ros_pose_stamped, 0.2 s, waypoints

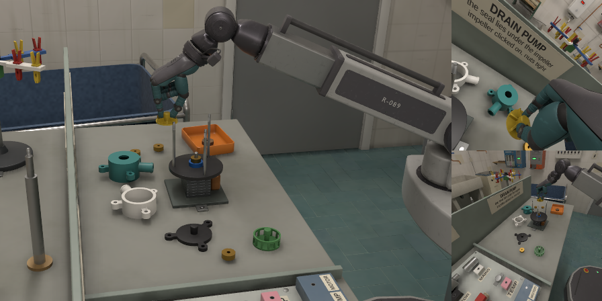R 733 -21 140, 0 0 -100, 100 -2 0, 0, tips 15 38 121, 16 63 122, 7 32 72, -8 28 65, -17 31 57. Base. Camera 734 1309 667, -9 -90 -42, -100 8 4
pose: {position: {x: 0.7325, y: -0.0206, z: 0.1399}, orientation: {x: -0.713, y: -0.701, z: -0.003, w: 0.000}}
gripper: {position: 0.0000}
thumb: {thumb_x: 0.0154, thumb_y: 0.0378, thumb_z: 0.1214}
index: {index_x: 0.0156, index_y: 0.0626, index_z: 0.1222}
middle: {middle_x: 0.0070, middle_y: 0.0318, middle_z: 0.0718}
ring: {ring_x: -0.0078, ring_y: 0.0284, ring_z: 0.0655}
little: {little_x: -0.0167, little_y: 0.0310, little_z: 0.0572}
base: {forward: 0.0000, left: 0.0000, turn_left: 0.000}

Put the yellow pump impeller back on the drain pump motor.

pose: {position: {x: 0.7148, y: 0.0161, z: 0.1741}, orientation: {x: -0.717, y: -0.697, z: -0.003, w: 0.000}}
gripper: {position: 0.0005}
thumb: {thumb_x: 0.0174, thumb_y: 0.0566, thumb_z: 0.1132}
index: {index_x: 0.0184, index_y: 0.0424, index_z: 0.1165}
middle: {middle_x: 0.0071, middle_y: 0.0328, middle_z: 0.0698}
ring: {ring_x: -0.0086, ring_y: 0.0282, ring_z: 0.0633}
little: {little_x: -0.0164, little_y: 0.0313, little_z: 0.0574}
base: {forward: 0.0001, left: 0.0001, turn_left: 0.000}
